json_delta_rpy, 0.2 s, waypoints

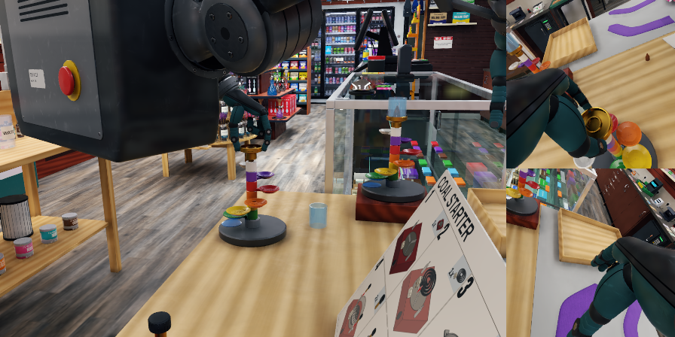R 404 -399 340, 0 0 -100, 100 0 0, 96, tips 15 -12 123, 21 106 124, 4 106 125, -13 107 122. L 417 146 223, -13 -11 -99, -64 77 0, 31, tips 16 -15 124, 15 -77 125, 7 -45 63, -10 -43 56. Base. Camera -326 -595 437, 69 68 -25, 70 -71 -2

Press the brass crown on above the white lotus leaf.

{"right": {"position": {"x": 0.0, "y": -0.1, "z": -0.1}}, "left": {"position": {"x": 0.0, "y": 0.0, "z": -6.0}, "grip": 0.16, "thumb": {"thumb_x": 1.8, "thumb_y": -24.1, "thumb_z": -5.0}, "index": {"index_x": 2.6, "index_y": 23.8, "index_z": -5.8}, "middle": {"middle_x": -0.1, "middle_y": 0.2, "middle_z": 0.6}, "ring": {"ring_x": 0.0, "ring_y": -0.1, "ring_z": 0.0}}}
